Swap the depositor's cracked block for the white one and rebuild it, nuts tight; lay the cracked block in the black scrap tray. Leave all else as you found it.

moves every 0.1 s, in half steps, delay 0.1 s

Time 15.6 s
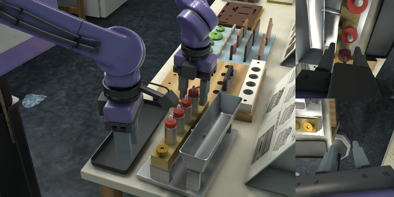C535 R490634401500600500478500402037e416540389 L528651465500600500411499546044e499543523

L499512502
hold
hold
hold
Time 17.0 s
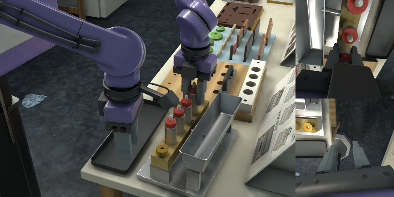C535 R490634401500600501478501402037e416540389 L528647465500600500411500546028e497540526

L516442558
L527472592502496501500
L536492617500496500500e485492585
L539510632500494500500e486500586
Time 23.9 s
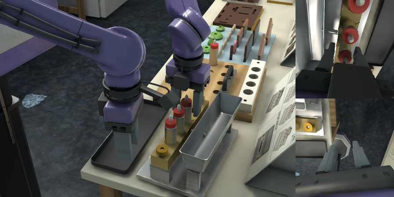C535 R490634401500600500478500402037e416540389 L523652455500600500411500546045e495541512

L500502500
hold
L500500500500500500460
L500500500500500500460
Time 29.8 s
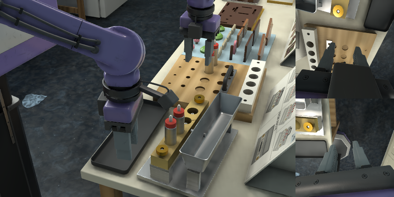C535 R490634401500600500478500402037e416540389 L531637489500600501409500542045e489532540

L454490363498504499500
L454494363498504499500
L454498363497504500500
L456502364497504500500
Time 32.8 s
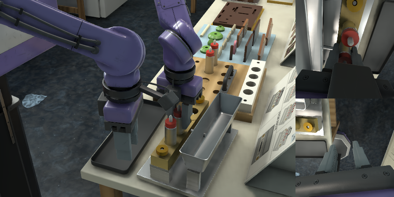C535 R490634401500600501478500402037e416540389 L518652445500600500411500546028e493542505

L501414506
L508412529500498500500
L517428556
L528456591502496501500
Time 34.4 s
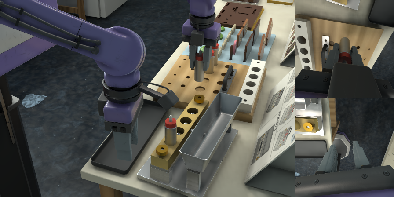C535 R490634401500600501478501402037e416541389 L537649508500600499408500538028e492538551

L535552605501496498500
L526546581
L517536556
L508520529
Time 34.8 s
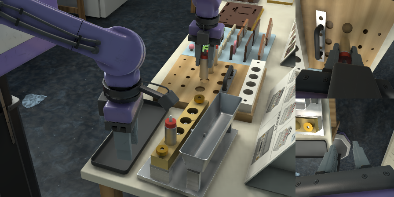C535 R490634401500600500478500402037e416541389 L542658525500600499407500536027e493543558

L503508512
hold
hold
hold
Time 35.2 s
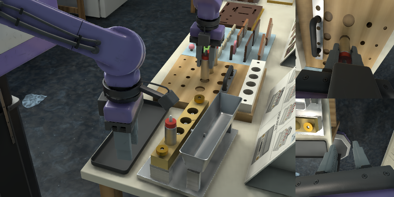C535 R490634401500600500478500402037e416541389 L543660527500600500407500536027e494544558

L500510497
L500520497
L500526497
L500522497
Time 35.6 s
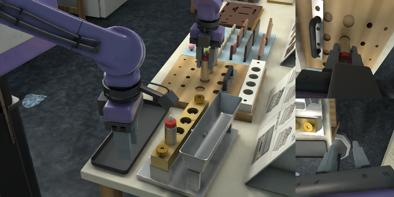C535 R490634401500600500478500402037e416541389 L543662527500600500407500536027e495546557

hold
L500506500500500500517
hold
L500504500
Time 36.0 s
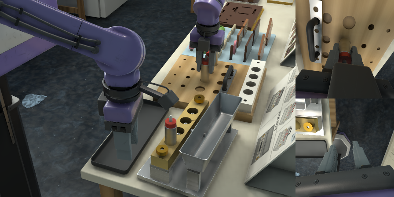C535 R490634401500600500478500402037e416541389 L543664527500600500407500536045e496547557

hold
L500498500
L500484500
L498466499
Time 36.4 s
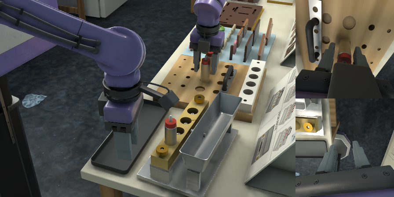C535 R490634401500600500478500402037e416541389 L543665527500600500407500536044e496547557

L494434488
L490410474500502500500
L480400444e461442482
L471408417502504501500
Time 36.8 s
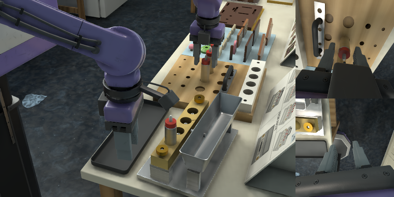C535 R490634401500600500478500402037e416541389 L542654524501600500407501537044e490539558

L464424393502504501500
L458442381
L457456376499504502500
L454466373499506502500
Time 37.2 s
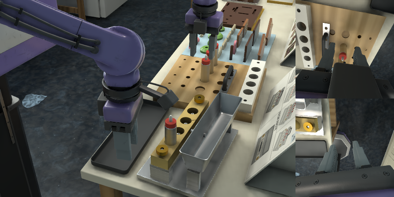C535 R490634401500600500478500402037e416540389 L536641507500600500408500538044e487532549

L455472372e502484426
L454478370500504500500
L454484368500504500500
L454488368
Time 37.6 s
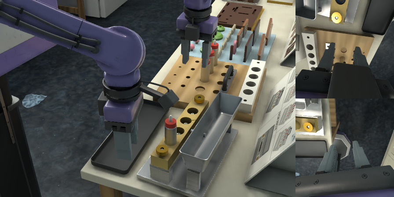C535 R490634401500600500478500402037e416540389 L529636485500600501409500541044e488530535

L455492366497504500500
L455494369497504500500
L455498366497506500500
L454502368e494518404
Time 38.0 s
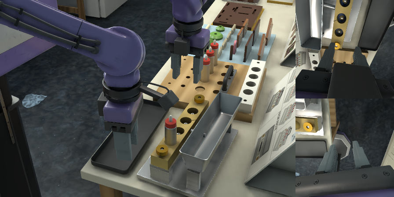C535 R490634401500600500478500402037e416540389 L522635463500600501410500543044e488531520

L455508369497504500500e492524403
L458512378
L468514404497502500500
L479516436
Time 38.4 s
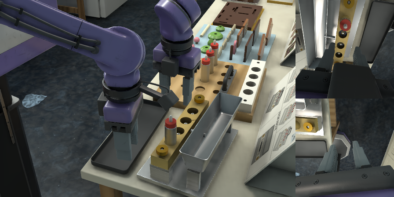C535 R490634401500600500478500402037e416540389 L514636441500600501411500545044e487536505

L491512465
hold
hold
hold
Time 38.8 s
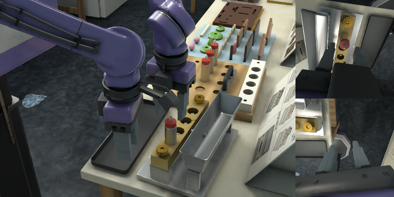C535 R490634401500600500478500402037e416540389 L512638435500600500411500546044e487538501

hold
L500518500
L500538500
L500564500
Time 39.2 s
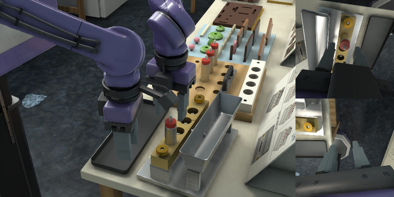C535 R490634401500600500478500402037e416540389 L512640435500600500411500545044e488539501

L500574500
L500566500
L500548500
L500526500
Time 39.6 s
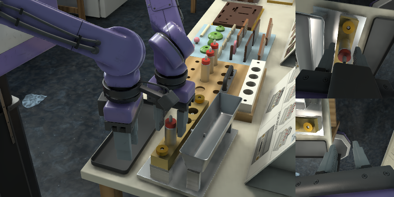C535 R490634401500600501478500402037e416540389 L512651435500600500411500546044e490544497

hold
hold
hold
L500500500500500500460
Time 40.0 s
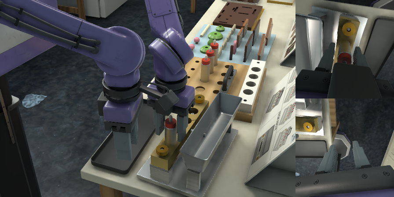C535 R490634401500600500478500402037e416540389 L512653435500600500411500545044e491545497

L500500500500500500460
L500500500500500500470
hold
L500498500
L500486500
L500468500
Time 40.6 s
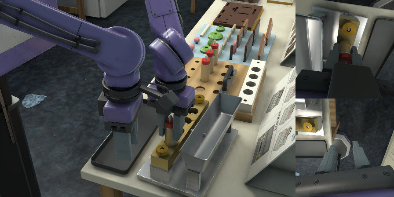C535 R490634401500600500478500402037e416540389 L512653435500600500411500545028e491545497

L500436500
L502414507e478456528
L508410529
L517424556500498500500
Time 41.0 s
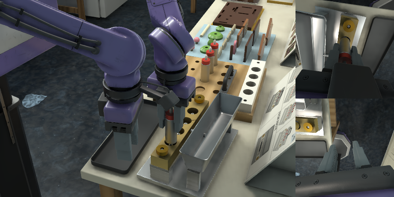C535 R490634401500600501478501402037e416541389 L513642435500600499411500546028e488538501

L528452588502496501500
L538476611502494501500
L543498624
L542512629500496500500
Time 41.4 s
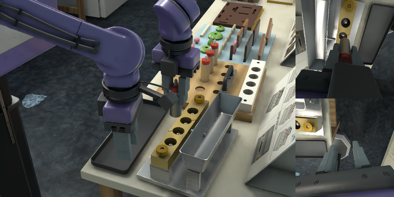C535 R490634401500600501478501402037e416541389 L517634450500600499410500544028e488532516

L540522628500496500500e509490580
L540530628503494500500
L540534625503494500500
L541538623
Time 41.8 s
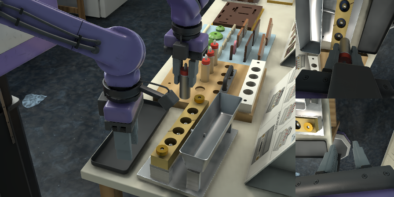C535 R490634401500600501478501402037e416540389 L524638471500600499409500541028e489531529

L541542623500496500500
L541546623500496500500
L539550622500494500500
L538554618
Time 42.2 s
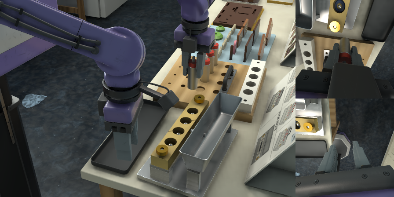C535 R490634401500600501478501402037e416540389 L531645492500600499408500539028e491534542

L536558609503494500500e515528542
L532560599e517530534
L525554572
L514544547
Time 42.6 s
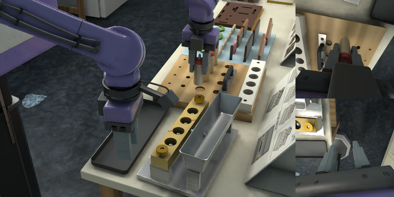C535 R490634401500600500478500402037e416540389 L537655510499600500407500536028e494540549

L507526521
L501512508
hold
hold
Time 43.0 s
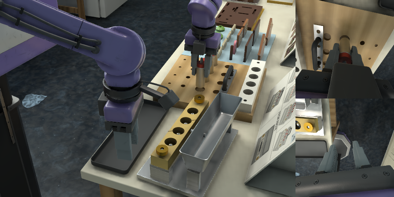C535 R490634401500600500478500402037e416540389 L538660515500600500407500536028e495542549

hold
R505504509 L500510500
R514508521 L500520497
R529520541500502500500 L500524497
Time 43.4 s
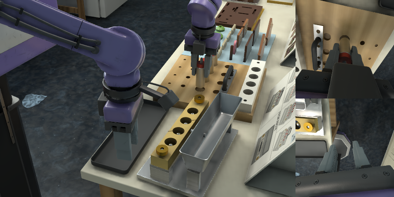C535 R490634402500600500478500402037e417541390 L538661515500600500407500536028e496542549

R545530560500504500500 L501522498
R558540575500506500500
R562546584498506499500 L500508500498500499517
R560550582498506499500 L500502500
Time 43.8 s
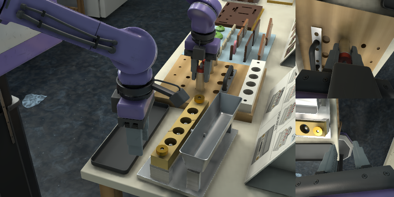C535 R498639412499600500476500403037e426547397 L538664514500600500407500536028e498544548

R553550575e557550557 L497498500
R539544554501504498500e542542543 L499484502
R525536532 L498466499500506500500
R512522514 L500440497500534500500
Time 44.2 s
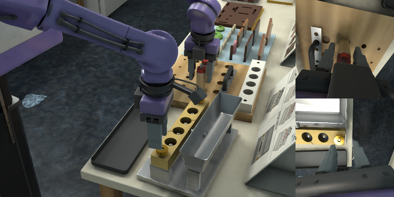C535 R506647424499600500474500404037e434554405 L538663514500600500407501536045e496543549

L497420490502568501500
L494412478502602501500
L494416462500620500493e473480522
L493432441500628500500
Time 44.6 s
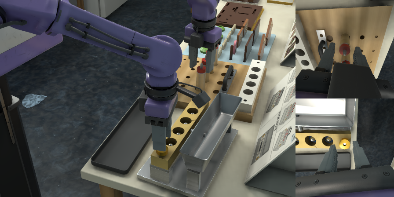C535 R507649425500600500473500404037e435555405 L538651512500600500428500570045e491539555

L491448424500630500500
L488468412502632501500
L487484406502632501500
L487500406500630500500e531516453
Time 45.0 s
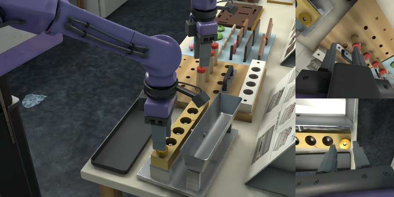C535 R507649425500600500473500404037e435555405 L536642500500600500497500600038e493539551

L487512406500630500500e532520446
L488524407497630500500e534524443
L488532412497624500500
L490536429497590500500
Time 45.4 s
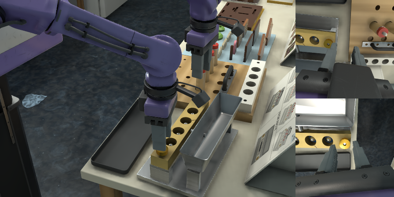C535 R507649425500600500473500404037e435555405 L534644484500600501567499574038e498543542

L492534448498550499500
L495524474498518499500
hold
hold
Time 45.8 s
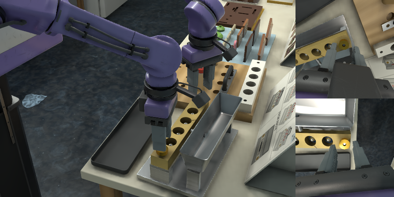C535 R507649425500600500473500404037e435555405 L533649475500600500587500550038e501546536

L500500500
hold
R500502500 L500502500
R500518500 L500518500
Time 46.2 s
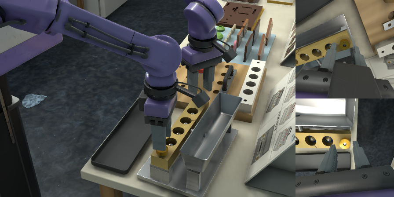C535 R507649425500600500473500404037e435555405 L533649475500600500587500550038e501546537

R500534500 L499536502
R500542500 L499542502
R502536501 L500536500
R502522501 L501522498
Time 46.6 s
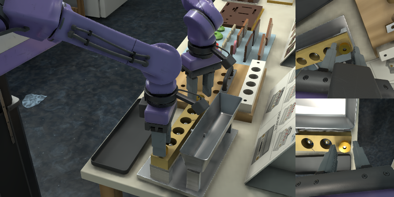C535 R507655425500600500473500404037e437559405 L533655476500600500587500550038e503549535

R499512502 L500512500
hold
hold
hold
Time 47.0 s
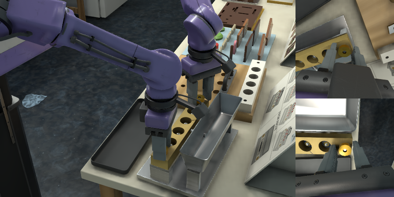C535 R507657425500600500473500404037e437560405 L533657476500600500587500550038e504550535

R501498498500500500463 L500500500500500500463
hold
hold
hold
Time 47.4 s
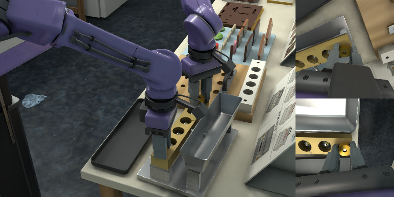C535 R507657425500600500473500404026e437560405 L533657476500600500587500550027e504550535

R500498500500492500500 L500498500500492500500
R500498500500454500500 L500498500500454500500
R500498500500408500500 L500498500500410500500e494488485
R500498500498372499500 L500498500500374500500
R500498500500360500500 L500498500500360500500
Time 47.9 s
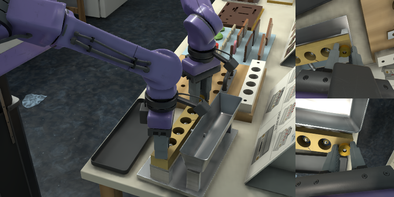C535 R507657425500600500504500400026e437561403 L533657476500600500568500574027e503548533

R500498500500358500500e498510486 L500498500500358500500e488482476
R500498500500358500500 L500498500500358500500
R500498500501358498500 L500498500500358500500
R500498500501358498500 L500498500500358500500e485480471
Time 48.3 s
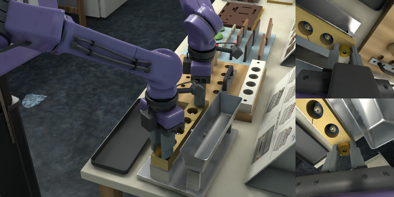C535 R507657425500600500577500436026e437563401 L533657476500600500491500600027e501545529

R500498500501358498500 L500498500500358500500
R500498500500358500500e498506493 L500498500500358500500
R500498500500358500500 L500498500500358500500
R500498500500358500500 L500498500500358500500e479480458
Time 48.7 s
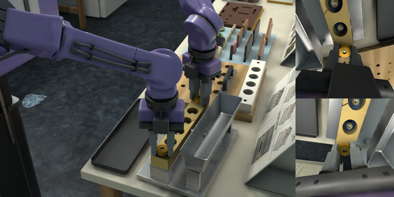C535 R507657425500600500599500514026e436565399 L533657476500600500420500560027e498542524

R500498500500358500500 L500498500500358500500
R500498500500366500500 L500498500500364500500
R500498500500404500500 L500498500500404500500
R500498500500448500500 L500498500500448500500
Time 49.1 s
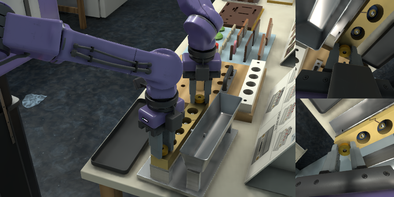C535 R507657425500600500558500581026e436567397 L533657476500600499401500483027e495539517

hold
hold
hold
R500498500500500500511 L500498500500502500510
